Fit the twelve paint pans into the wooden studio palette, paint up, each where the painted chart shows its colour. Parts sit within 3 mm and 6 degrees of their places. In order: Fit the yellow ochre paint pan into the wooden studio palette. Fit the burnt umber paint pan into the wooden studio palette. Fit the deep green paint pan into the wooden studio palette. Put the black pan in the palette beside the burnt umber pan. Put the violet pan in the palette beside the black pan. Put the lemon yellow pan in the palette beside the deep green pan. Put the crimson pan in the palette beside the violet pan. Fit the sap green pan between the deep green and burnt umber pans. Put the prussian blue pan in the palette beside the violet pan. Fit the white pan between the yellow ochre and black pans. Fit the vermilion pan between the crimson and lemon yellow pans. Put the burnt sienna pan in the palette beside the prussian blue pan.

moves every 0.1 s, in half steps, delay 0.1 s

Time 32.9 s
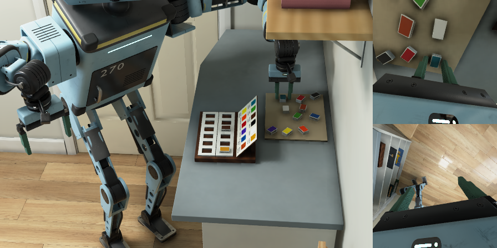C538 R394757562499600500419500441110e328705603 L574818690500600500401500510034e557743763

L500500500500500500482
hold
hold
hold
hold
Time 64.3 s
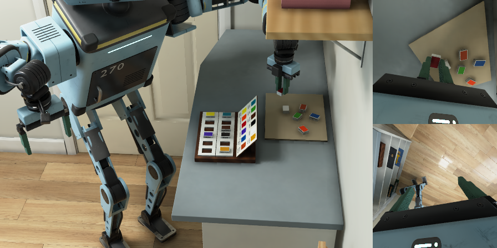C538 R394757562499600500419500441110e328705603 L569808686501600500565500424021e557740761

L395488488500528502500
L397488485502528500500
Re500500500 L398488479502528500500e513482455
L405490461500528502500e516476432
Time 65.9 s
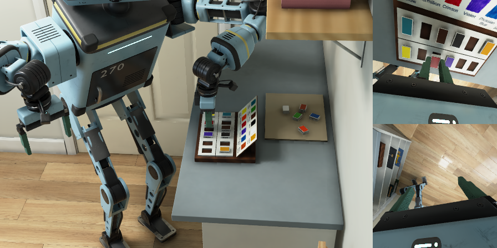C538 R394757562499600500419500441110e328705604 L504811647500600500492500400021e555736701

hold
hold
hold
L498510500
L498518498e497504493
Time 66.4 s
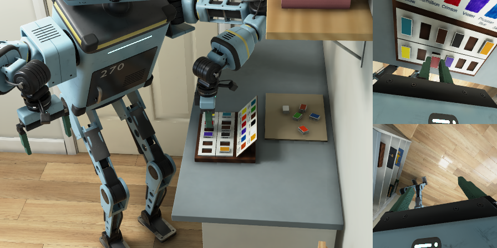C538 R394757562499600500419500441110e328705604 L504811647500600500492500400021e556736702

Re498502498 L500522498e499506492
L500522500500500500510e499508496
L500516502502500502508
hold
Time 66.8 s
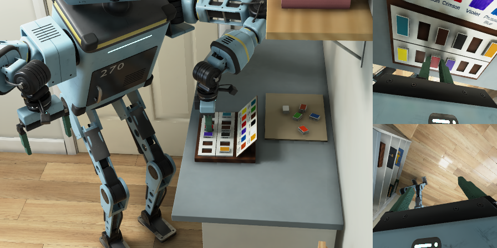C538 R394757563499600500419500441110e328705603 L504815647500600500492500400028e555738700

L500500500500500500500
hold
hold
hold
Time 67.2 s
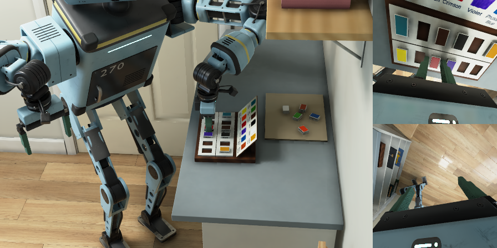C538 R394757562499600500419500441110e328705603 L504816646500600500492500400029e555738700

L500486500
L504474501500498500505
L519468505500488500500
L541464508500478500500
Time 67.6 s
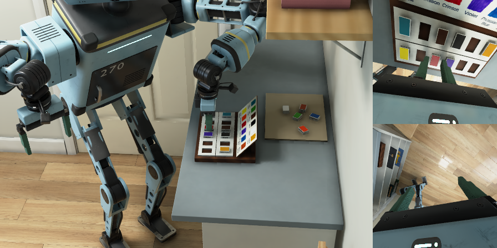C538 R394757562499600500419500441110e328705603 L505812647500600500493500400034e555737701

L565458514500472500500
L581452516500470500500
L586448517500470500500e516478569
L588446517500468500500e510478568
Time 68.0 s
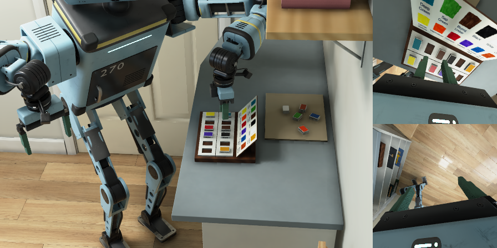C538 R394757563499600500419500441110e328705603 L520802650499600500515500401034e559733713

L592448518500468500500e507482564
L597454517500470500500
L599472517500470498500
L603494517500468498500
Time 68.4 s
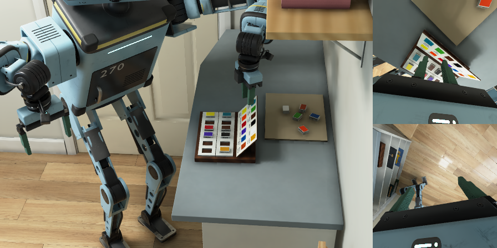C538 R394757563499600500419500441110e328706603 L541792654499600500538500407034e561730727

L601520517502468500500
L598538519500468500500e503518523
L594552518500470498500e504520517
L590556520500470498500e503520509
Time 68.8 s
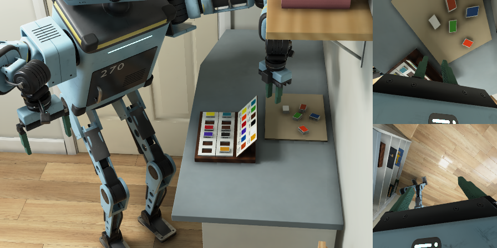C538 R394757562499600500419500441110e328705603 L563797658499600500559500419034e561733734

L580560518500468498500
L569556514500468498500
L551546510500472498500
L533534507500476498500
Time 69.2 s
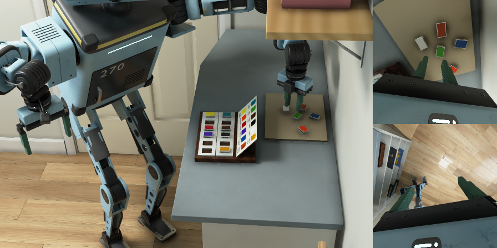C538 R394757563499600500419500441110e328705603 L579809661500600500576501436034e562738735

L516518502498486500500
L504506501
hold
hold
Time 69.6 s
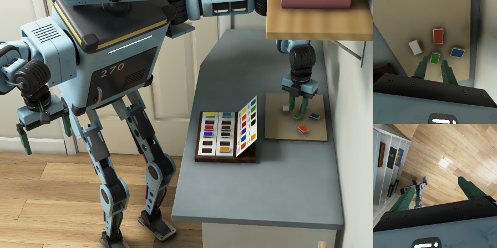C538 R394757563499600500419500441110e328705603 L583813662500600500582500442034e562740735

L498514500502500498500
L498526498
L498528498
L500520500
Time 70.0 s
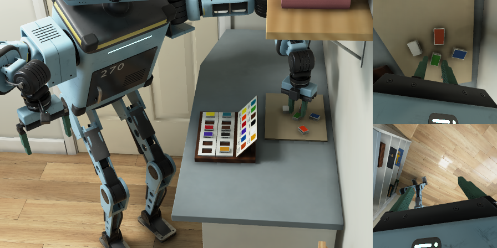C538 R394757562499600500419500441110e328705603 L582816662500600501582500442034e562741734

L500510500
L500504500
hold
L500500500500500500482
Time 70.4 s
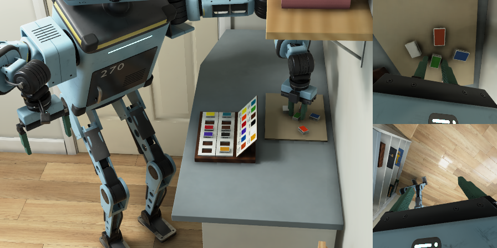C538 R394757563499600500419500441110e328705603 L582819662500600501582500442034e562742733

hold
hold
hold
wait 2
L500480500500500500504
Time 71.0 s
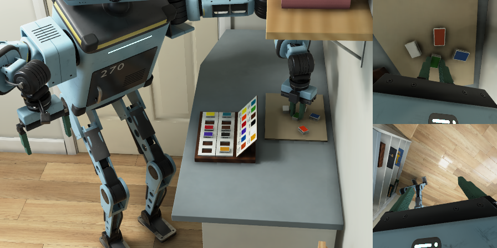C538 R394757562499600500419500441110e328705603 L582819662500600501582500442021e562742733

L498458500500502500500e499478508
L482452497500512500500
L464452495500524500500
L444446494500532500500
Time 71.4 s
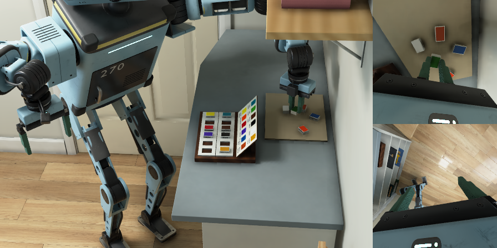C538 R394757563499600500419500441110e328705603 L579810661501600500578500437021e562739734

L428436491500534502500
L418434492500536502500
L414436491500536502500
L408444490502536500500e496468487
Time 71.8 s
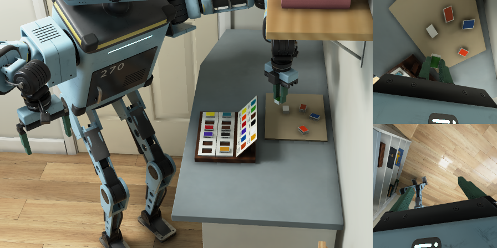C538 R394757563499600500419500441110e328705603 L564797660501600500559499419021e562734737

L404456492502534500500
L400482491500534502500
L398512493500536502500
L406542492500536502500
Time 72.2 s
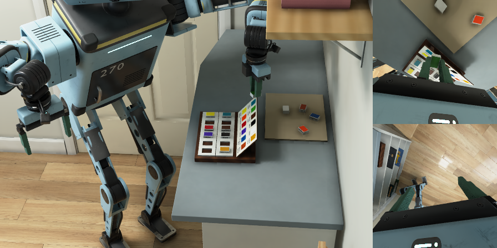C538 R394757562499600500419500441110e328705603 L542790658501600500535500406021e561729734

L417562490500536502500e499512453
L428572491500534502500
L441568491500534500500
L456556493500532500500
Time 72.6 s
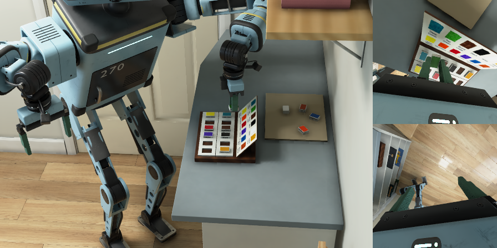C538 R394757562499600500419500441110e328706603 L525803656500600500509500400021e561732724

L470540496500528502500
L486522500500516502500
L496506499
L500500500
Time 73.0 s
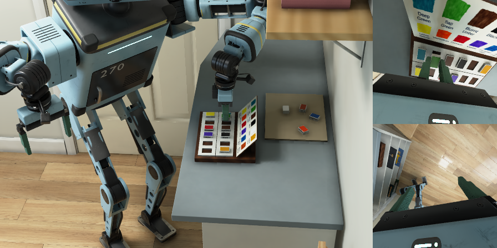C538 R394757562499600500419500441110e328705603 L519811655500600500492500400021e560736718

hold
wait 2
L502510500
L502520498500502498500
L502524498
